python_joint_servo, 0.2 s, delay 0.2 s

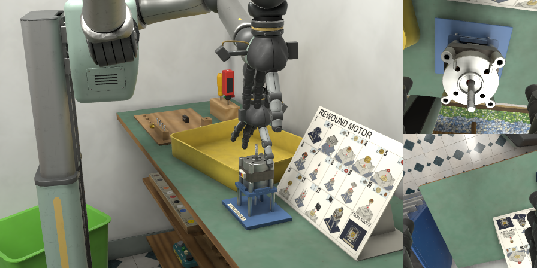R joints 8 133 -14 105 -73 40 13, 362 -560 1228, 0 0 -100, 0 100 0, 126, tips 0 -75 145, 23 74 147, 0 74 147, -23 74 147. L joints 103 -16 -111 81 -67 16 -69, 444 -154 986, 0 1 -100, 24 -97 -1, 126, tips 0 75 145, 23 -102 129, 0 -74 147, -23 -102 129. Torso joints 815. Base. Camera 104 -1530 1528, 13 94 -32, 99 -14 -3
right.servo_j([0.137, 2.324, -0.242, 1.837, -1.282, 0.698, 0.224])
right.gripper.move(0.126)
right.move_thumb(0.000, -0.075, 0.145)
right.move_index(0.023, 0.074, 0.147)
right.move_middle(0.000, 0.074, 0.147)
right.move_ring(-0.023, 0.074, 0.147)
left.servo_j([1.794, -0.271, -1.945, 1.410, -1.177, 0.278, -1.199])
left.gripper.move(0.126)
left.move_thumb(0.000, 0.075, 0.145)
left.move_index(0.023, -0.102, 0.129)
left.move_middle(0.000, -0.074, 0.147)
left.move_ring(-0.023, -0.102, 0.129)
torso.move(0.815)
base.move(0.000, 0.000, 0.000)

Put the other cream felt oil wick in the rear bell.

right.servo_j([0.136, 2.323, -0.242, 1.837, -1.281, 0.697, 0.225])
left.servo_j([1.931, -0.238, -1.856, 1.441, -1.245, 0.401, -1.201])
left.move_index(0.023, -0.103, 0.129)
left.move_middle(0.000, -0.074, 0.146)
left.move_ring(-0.023, -0.102, 0.130)
